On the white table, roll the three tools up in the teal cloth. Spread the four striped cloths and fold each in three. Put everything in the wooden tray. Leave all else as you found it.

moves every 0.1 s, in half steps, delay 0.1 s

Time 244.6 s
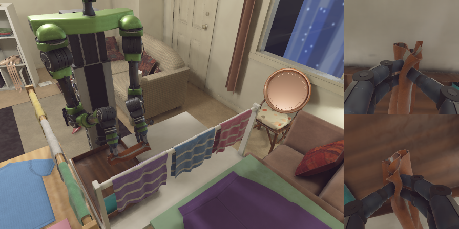C536 R431721452501600501457500590000t500486644i512504646m488503647e363711514 L464721477500600501559500419000t500515645i512496646m488498647e445709566

R414504489498510501500 L414502489498504501500
R417506492498510501500 L419502491498506501500
R422506495498510501500 L422504495
R428506499500508503500 L426506497500506500500
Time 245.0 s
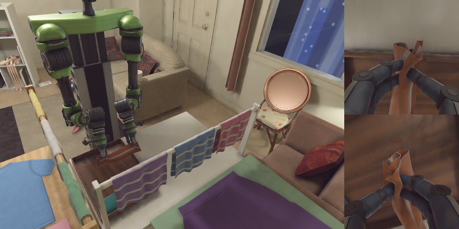C536 R417722450501600500462500593000t500486644i512504646m488503647e357711519 L451722475500600500557500418000t500515645i512496646m488498647e442708565

R430508502501506502500 L430508502
R430512505 L430512505500504500500
R432518508501504502500 L432518508501504502500
R435524511 L435524511501504502500
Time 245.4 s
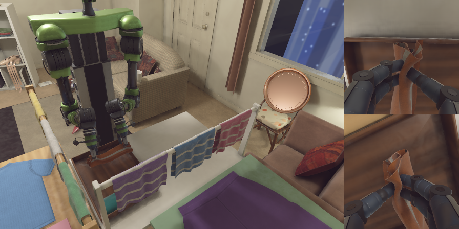C536 R406723450500600501465499594000t500486644i512504646m488503647e352711525 L439723474501600500555500416000t500515645i512496646m488498647e440708565

R443530512 L446530512501504502500
R455532510501502502500 L457532511501504502500
R471532508 L472532510
R487530506 L485530507501502502500
